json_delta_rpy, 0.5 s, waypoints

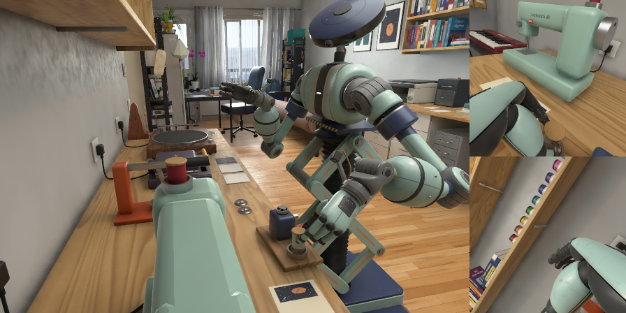R 442 3 353, 32 94 12, 91 -34 25, 96, tips 15 -12 123, 21 106 124, 4 106 125, -13 107 122. L 418 537 71, 57 -35 -74, -53 -85 -1, 14, tips 15 -25 124, 15 -63 125, 7 -45 63, -10 -42 56. Camera 677 1074 445, -19 -93 -30, -98 20 -2

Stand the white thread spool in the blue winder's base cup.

{"right": {"position": {"x": 0.0, "y": 0.0, "z": 0.1}, "rotation": {"roll": 0.0, "pitch": -0.1, "yaw": 0.0}}, "left": {"position": {"x": 0.1, "y": -0.3, "z": -11.3}, "rotation": {"roll": 0.0, "pitch": 0.0, "yaw": -0.1}, "grip": 0.00, "thumb": {"thumb_x": 1.0, "thumb_y": -13.8, "thumb_z": -3.8}, "index": {"index_x": 2.2, "index_y": 13.3, "index_z": -4.3}, "middle": {"middle_x": 0.0, "middle_y": 0.0, "middle_z": -0.1}, "ring": {"ring_x": 0.0, "ring_y": 0.0, "ring_z": -0.1}}}
